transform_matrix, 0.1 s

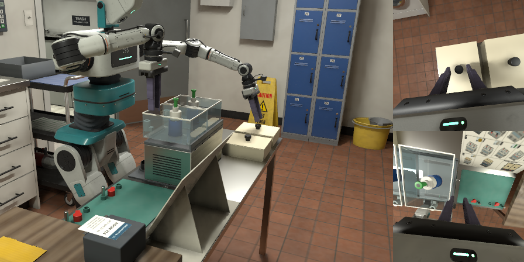R 398 -217 317, 1 0 -100, -2 -100 -1, 28. L 635 481 118, 34 -1 -94, -2 -100 0, 50. Base. Camera 1041 -1440 687, -34 88 -32, 93 37 3
right matrix: 1.000 -0.016 0.006 0.398 -0.016 -1.000 0.005 -0.217 0.006 -0.005 -1.000 0.317; gripper: 0.028
left matrix: 0.939 -0.020 0.344 0.635 -0.019 -1.000 -0.008 0.481 0.344 0.001 -0.939 0.118; gripper: 0.050
base: 0.000 0.000 0.000

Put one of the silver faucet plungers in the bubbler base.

right matrix: 1.000 -0.015 -0.001 0.382 -0.015 -1.000 -0.001 -0.270 -0.001 0.001 -1.000 0.286
left matrix: 0.938 -0.022 0.345 0.635 -0.021 -1.000 -0.006 0.481 0.345 -0.001 -0.939 0.118
